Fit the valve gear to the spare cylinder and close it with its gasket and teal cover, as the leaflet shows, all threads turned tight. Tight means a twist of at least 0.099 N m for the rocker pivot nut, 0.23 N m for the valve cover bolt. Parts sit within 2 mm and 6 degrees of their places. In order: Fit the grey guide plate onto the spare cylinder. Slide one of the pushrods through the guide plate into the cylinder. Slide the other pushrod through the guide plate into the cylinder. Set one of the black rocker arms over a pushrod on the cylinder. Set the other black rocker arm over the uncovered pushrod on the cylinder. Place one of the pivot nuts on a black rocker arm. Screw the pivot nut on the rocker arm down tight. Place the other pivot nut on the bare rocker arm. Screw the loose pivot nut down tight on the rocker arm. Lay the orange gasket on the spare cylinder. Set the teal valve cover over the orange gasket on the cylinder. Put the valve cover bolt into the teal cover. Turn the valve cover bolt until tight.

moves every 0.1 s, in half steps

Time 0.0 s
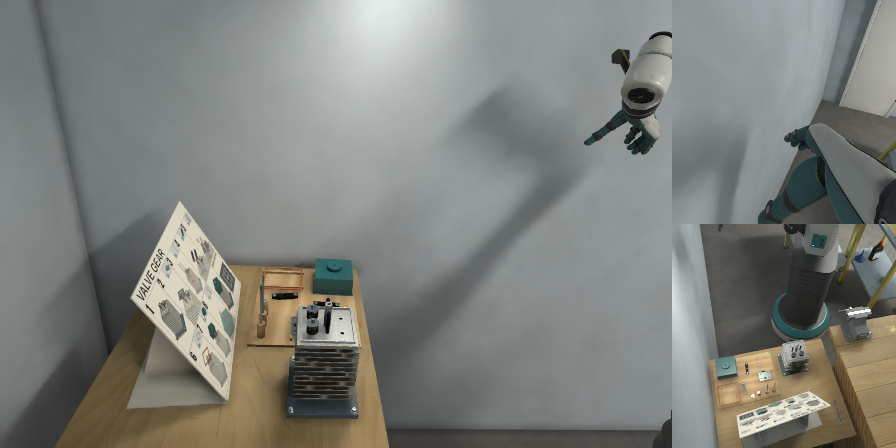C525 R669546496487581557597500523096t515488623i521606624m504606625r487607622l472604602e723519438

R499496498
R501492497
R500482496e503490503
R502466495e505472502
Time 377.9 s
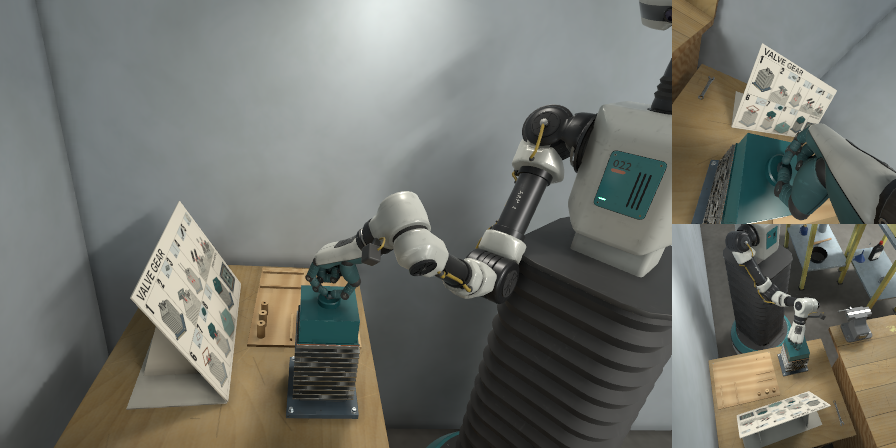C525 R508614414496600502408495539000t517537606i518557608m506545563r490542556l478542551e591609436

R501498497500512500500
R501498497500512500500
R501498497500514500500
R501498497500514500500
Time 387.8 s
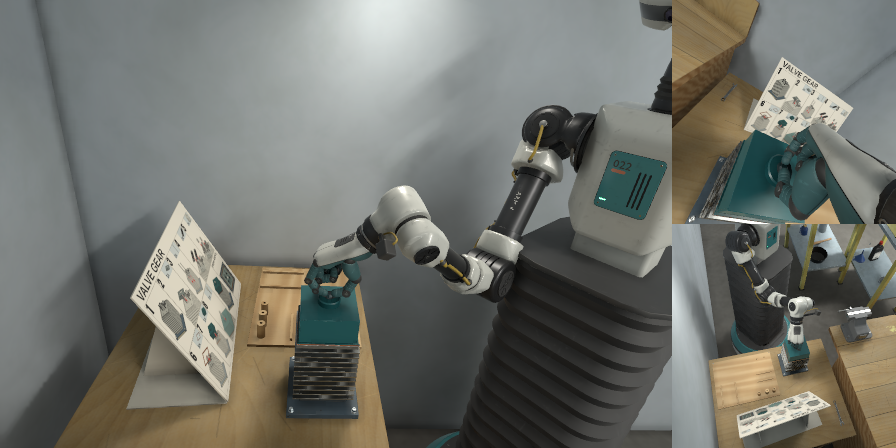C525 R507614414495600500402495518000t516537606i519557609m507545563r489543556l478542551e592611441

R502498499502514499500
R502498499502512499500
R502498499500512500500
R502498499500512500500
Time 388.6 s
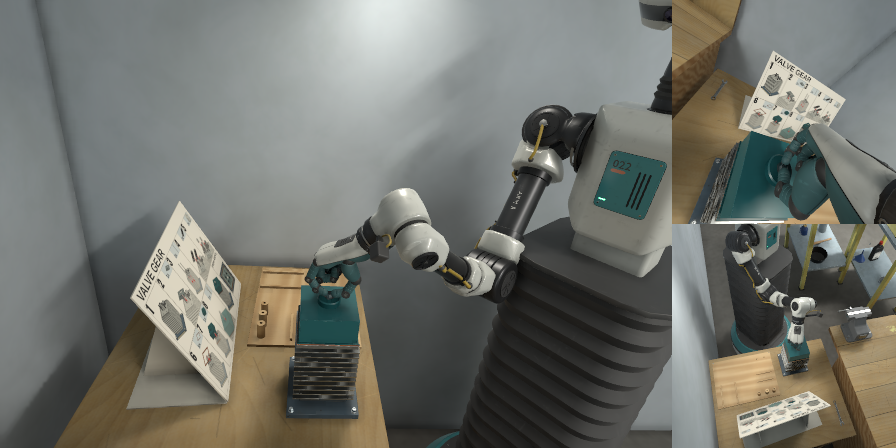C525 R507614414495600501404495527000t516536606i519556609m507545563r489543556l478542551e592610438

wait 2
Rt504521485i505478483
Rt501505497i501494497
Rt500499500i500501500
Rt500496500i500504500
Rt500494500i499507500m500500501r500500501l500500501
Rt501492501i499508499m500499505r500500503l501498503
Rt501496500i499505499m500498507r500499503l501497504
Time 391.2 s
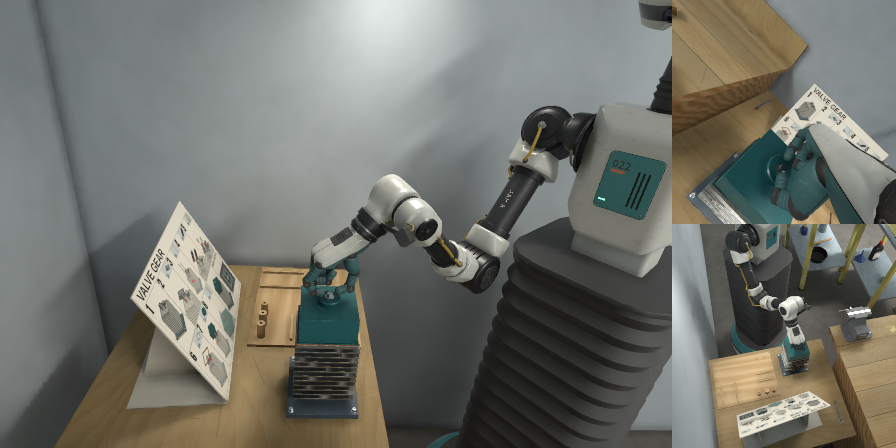C525 R507613413496600498405495469009t517530607i518564608m506543574r490541566l479539559e587613453

R502494499500464500500
R503496501500464500500
R503496501500464500500
R502496499500464500500
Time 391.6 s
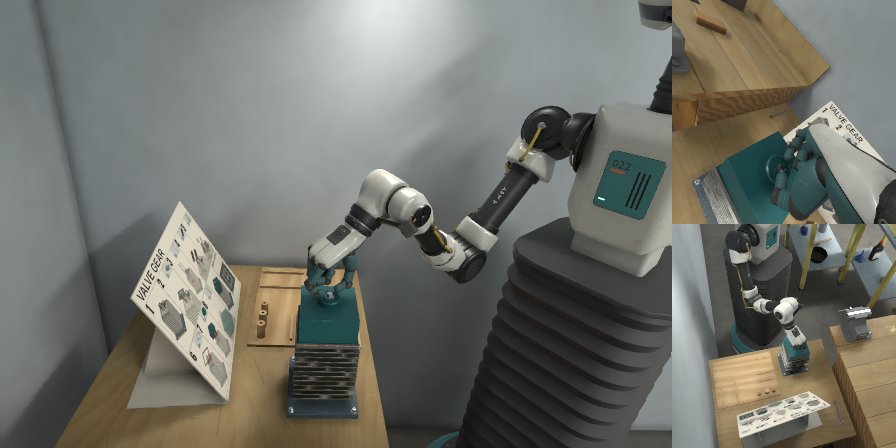C525 R507613414496600498417496445009t517530607i518564608m506543574r490541566l479539559e582613462

R502494499498462501500
R502494499498464501500
R502494499499464498500
R502494499499468498500
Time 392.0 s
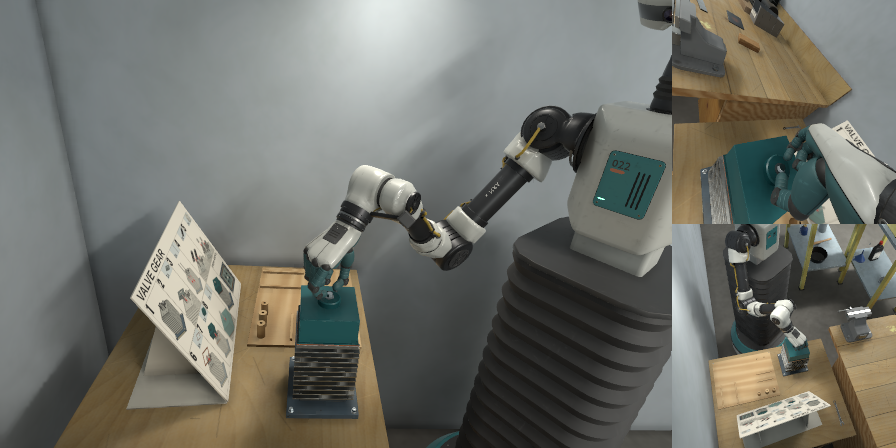C525 R507612413497600497435496424009t517530607i518564608m506543574r490541566l479539559e577610472

R502494499500482500500
hold
hold
hold
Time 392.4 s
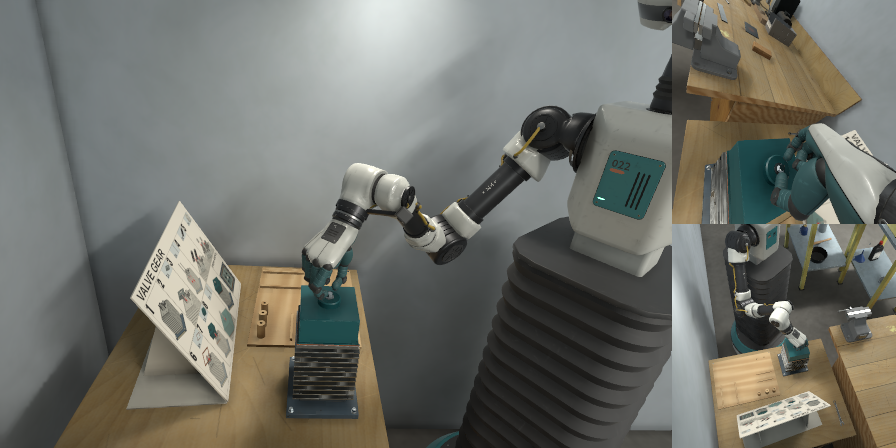C525 R507612413498600497441496419009t517530607i518564608m506543574r490541566l479539559e575609474

R501502497
R501506497
R501508497
R504504499
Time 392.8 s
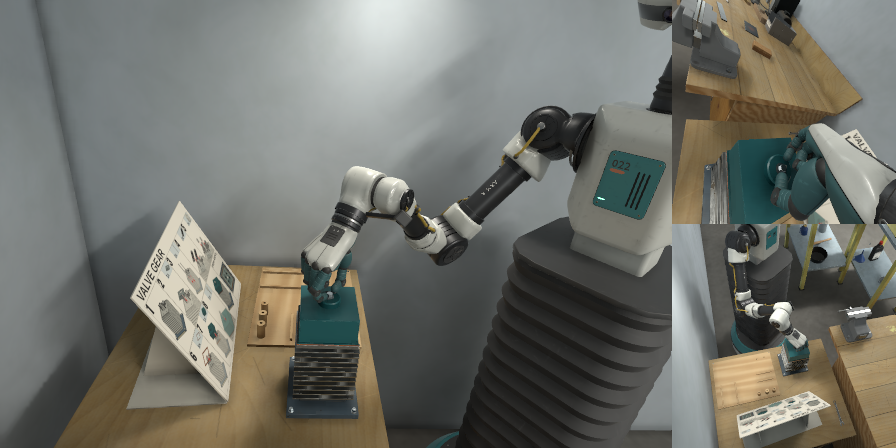C525 R507614413498600496441496419009t517530607i518564608m506543574r490541566l479539559e575609474

R504500499
hold
Rt500505500i500495500
hold
Ri501495500
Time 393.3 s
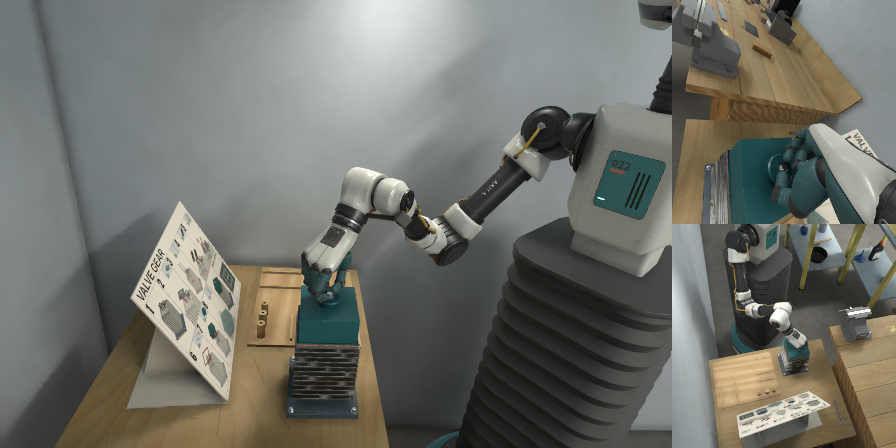C525 R507614413498600496441496419004t517533607i518561608m506543574r490541566l479539559e576609474

Ri501495500
Rt501497500i501495500
Rt500496500i500495500
Rt501505497i501494496m500500499r500500499
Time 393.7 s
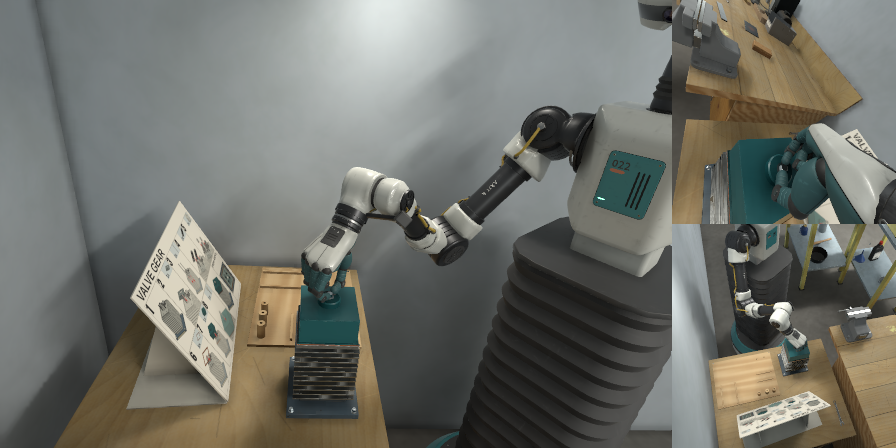C525 R507614413498600496441496419003t518532607i519556609m506543574r490541566l479539559e576609474

Rt502519489i504484487m500500497r500500497l500500498
Rt504529480i506476478m500500497
Rt505530477i507474475m500500497r500500497l501500497
Rt505531476i508472474m500500497r500500497
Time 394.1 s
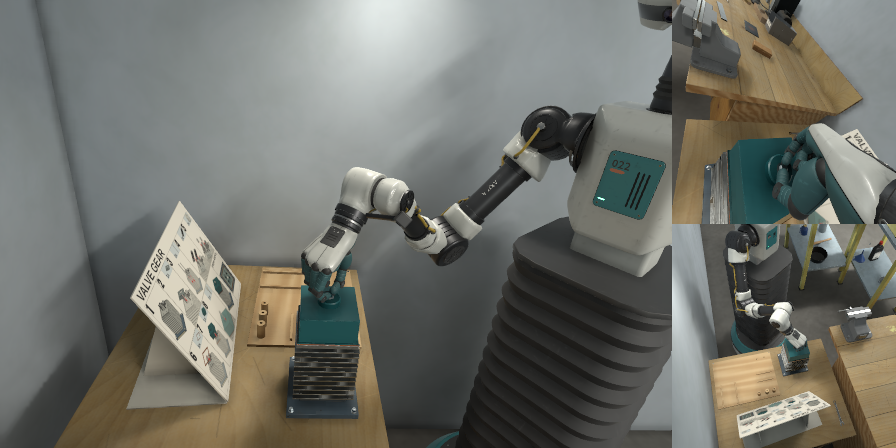C525 R507614413498600497441496419000t518535606i519556608m507543571r490540563l479539557e576609474

Rm500500497l501501498
Ri508471473m500500497r500500497l500501498
Rm500500497l500500498
Ri508470472m500500497r500501497l500500498
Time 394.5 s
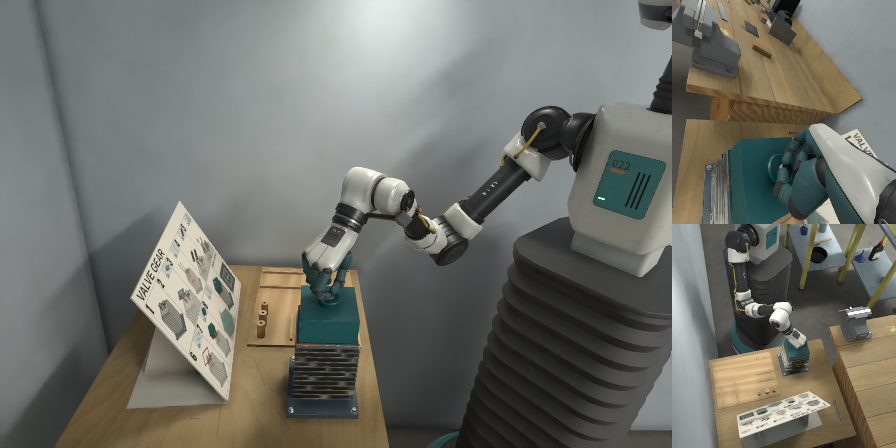C525 R507614413498600497441496419000t518536606i519557608m507543567r490540560l479540554e576609474

hold
Rm500500497r500501497l500501498
R501498497500504500500
R501498497498516501500
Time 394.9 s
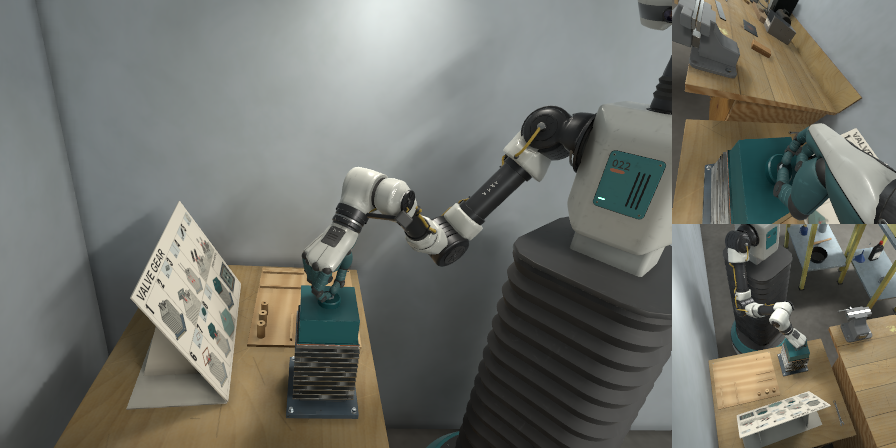C525 R507614413498600496439496421000t518536606i519557608m507543563r490541557l478541552e576609473

R502498499498528501500m500502499r500501499l500501499
R502498499500534500500
R502498499502536499500
R502498499502538499500
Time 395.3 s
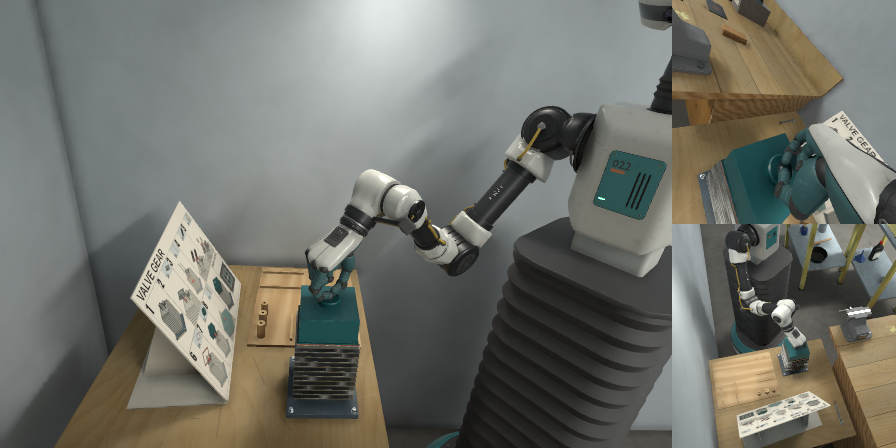C525 R507614413497600497422496438000t516537606i519557608m507545563r490542556l478542551e580612467

R502498499501538502500
R502498499501536502500
R502498499500534500500
R502498499500526500500
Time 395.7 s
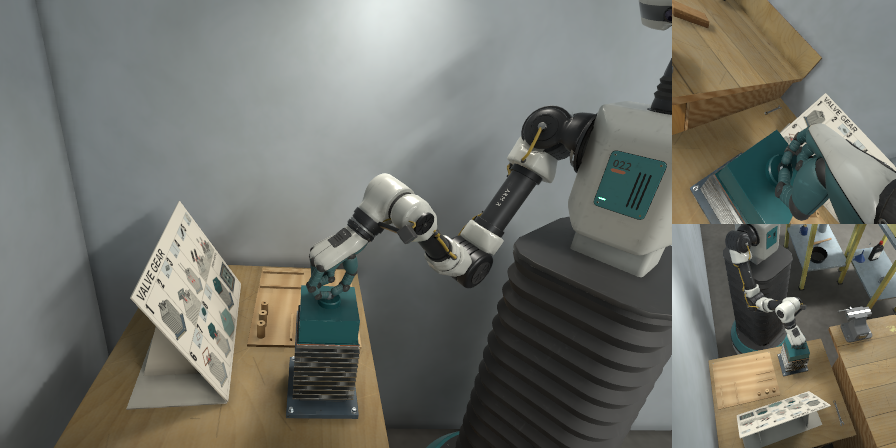C525 R507614413496600498409495459000t515537606i519557609m507545563r490542556l478542551e586614458

R502498499500518500500
R502498499500498500500
hold
hold
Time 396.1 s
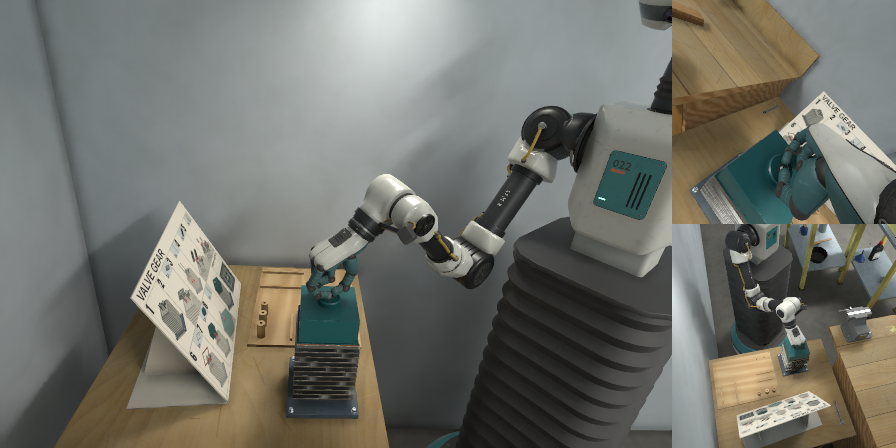C525 R507614413496600497409495460000t516537606i519557609m507545563r490542556l478542551e586614457

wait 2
Rt506524483i506475480r500501500
R502498499500500500500t502509495i502490495r500501500
Rt500499500i500501500r500499500
Rt500497500i499504500r500499500
Rt500495500i499506500
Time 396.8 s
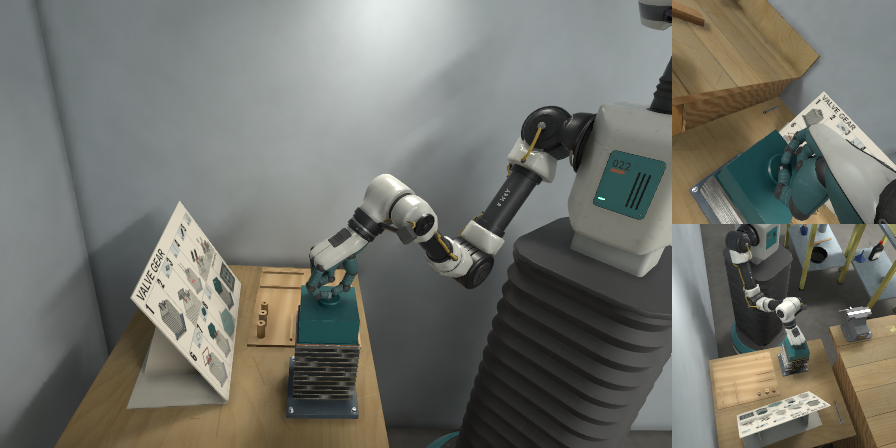C525 R507614413496600497409495460001t516535606i519558609m507545563r490542556l478542551e586614457

Rt501492501i498508499m500499505r500499504l501498504
Rt501495500i499505499m500498507l500499503
Rt501498500i499502500m500498507r500499507l501498505
Rt501501500m500500506l500499503
